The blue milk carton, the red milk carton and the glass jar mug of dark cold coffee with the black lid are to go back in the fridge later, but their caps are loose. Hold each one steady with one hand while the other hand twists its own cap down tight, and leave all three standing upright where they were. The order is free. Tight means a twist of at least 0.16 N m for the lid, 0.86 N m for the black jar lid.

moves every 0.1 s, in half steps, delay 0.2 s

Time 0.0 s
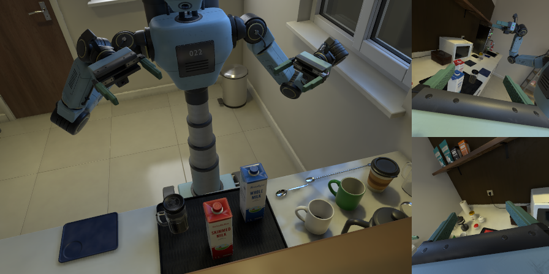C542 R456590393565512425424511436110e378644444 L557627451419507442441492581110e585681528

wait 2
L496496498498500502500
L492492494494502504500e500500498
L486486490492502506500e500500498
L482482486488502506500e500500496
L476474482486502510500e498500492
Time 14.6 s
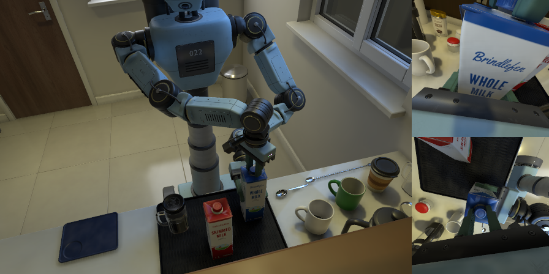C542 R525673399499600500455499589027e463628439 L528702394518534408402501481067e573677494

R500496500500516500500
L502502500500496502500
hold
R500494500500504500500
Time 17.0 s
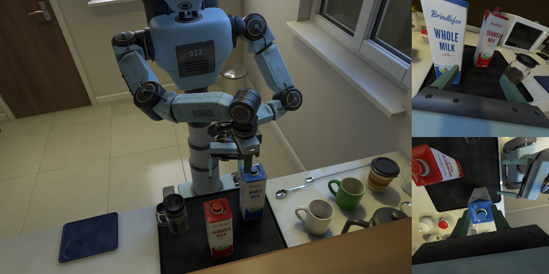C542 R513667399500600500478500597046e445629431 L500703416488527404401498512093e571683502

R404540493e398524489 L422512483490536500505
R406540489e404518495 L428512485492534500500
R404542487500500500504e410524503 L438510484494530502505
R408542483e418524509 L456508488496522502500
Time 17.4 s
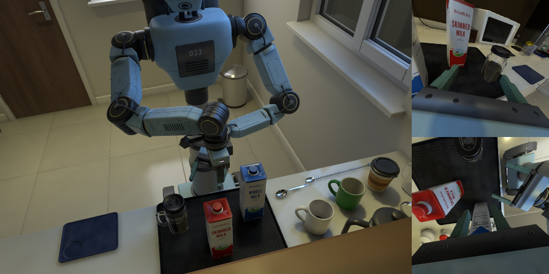C542 R493675397500600500478500597046e423636428 L483706413463521409407499538098e567682496

R408542481500500500528 L470506492496514500500
R418538479 L486504496
R428532481500500502526 L496500498500502500500
R450524486
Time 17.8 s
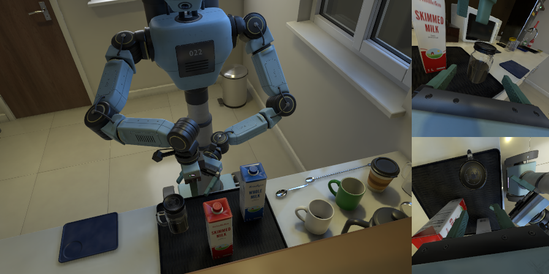C542 R473685394500600500478500597073e406641431 L474707410450518415414500551103e564682493

R468516490 L502500500
R484508494
hold
hold
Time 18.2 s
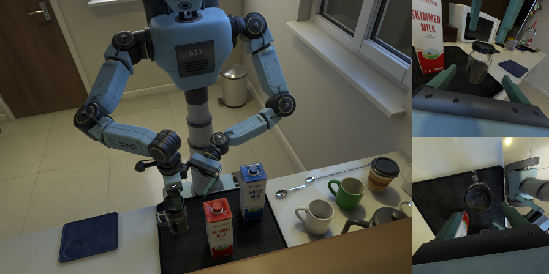C542 R463689391500600500477500597091e401642433 L474707410450518415414500551103e564681493

hold
hold
R500500500500476500500 L494504490
R500500500500446500500 L486510478500500500497e480500484
R500500500500422500500 L478516460e464500476
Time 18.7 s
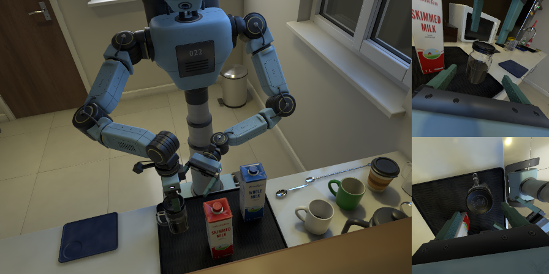C542 R462689391500600500471500596091e401641433 L473708409450518415414500551103e563681493

R500500500500406500500 L472522448e450500476
R500498500500398500500 L468526442e438500476
R500500500500396500500 L466528442e432500477
R500500500500398500500 L468526442e428498477
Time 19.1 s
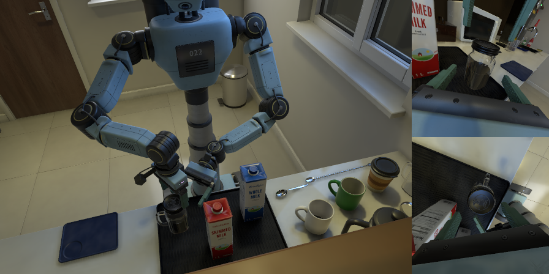C542 R462689391500600500419500559091e400639432 L468712399450517415414500551103e553682488

R500500500498398500500 L470526446e428492479
R500500500498396500500 L476522458
R500500500500396500500 L482516472500500500460
R500500500500398500500 L492508486500500500460
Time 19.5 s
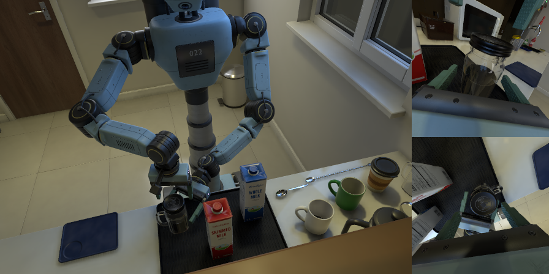C542 R462689391500600499401500486091e400637431 L461717388450517415414500551100e538680483

R500500500500398500500 L498502496502500500460
R500500502500398500500 L500502500502498500490
R500500500498398500500 L500502500500500500490
R500500500498396500500 L500502500500500500490
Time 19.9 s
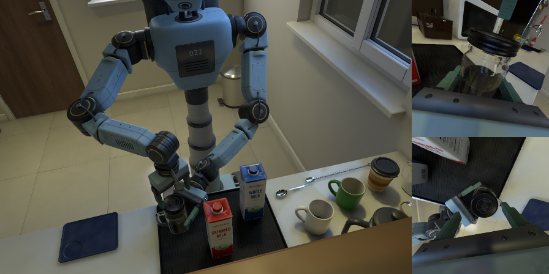C542 R462689391500600500437500422091e399634431 L460718386450517415414500551080e535679482

R502500500500396500500
R502500500500396500500
R500500500500398500500
R500500500500398500500
